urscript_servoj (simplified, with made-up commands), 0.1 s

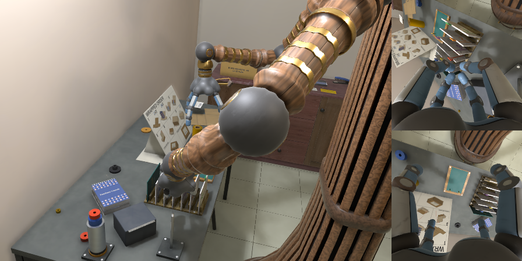R joints 73 40 -104 113 46 -101 -19, 498 -224 283, -11 7 -99, 47 88 1, 195, tips 0 -110 179, 109 0 179, 0 109 179, -109 0 179. L joints 66 66 -139 98 104 -16 -10, 500 161 182, 15 -67 -73, -91 20 -37, 23, tips 0 24 178, 19 0 177, 0 -19 177, -18 0 177. Torso joints 711. Base. Camera 263 1052 878, 19 -87 -46, -97 -25 7
right: servoj([1.2808, 0.6970, -1.8097, 1.9692, 0.8065, -1.7632, -0.3346])
right: rq_move(0)
right: set_thumb([0.000, -0.110, 0.179])
right: set_index([0.109, 0.000, 0.179])
right: set_middle([0.000, 0.109, 0.179])
right: set_ring([-0.109, 0.000, 0.179])
left: servoj([1.1529, 1.1473, -2.4281, 1.7116, 1.8067, -0.2871, -0.1732])
left: rq_move(226)
left: set_thumb([0.000, 0.024, 0.178])
left: set_index([0.019, 0.000, 0.177])
left: set_middle([0.000, -0.019, 0.177])
left: set_ring([-0.018, 0.000, 0.177])
set_torso([0.711])
set_base([0.000, 0.000, 0.0000])

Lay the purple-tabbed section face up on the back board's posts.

right: servoj([1.2683, 0.6742, -1.8046, 1.9681, 0.8008, -1.7751, -0.2820])
left: servoj([1.2655, 1.0241, -2.3256, 1.6311, 1.8550, -0.5161, -0.5109])
left: rq_move(233)
left: set_thumb([0.000, 0.024, 0.179])
left: set_index([0.023, 0.000, 0.179])
left: set_middle([0.000, -0.023, 0.179])
left: set_ring([-0.022, 0.000, 0.179])
set_base([0.000, 0.000, -0.0001])
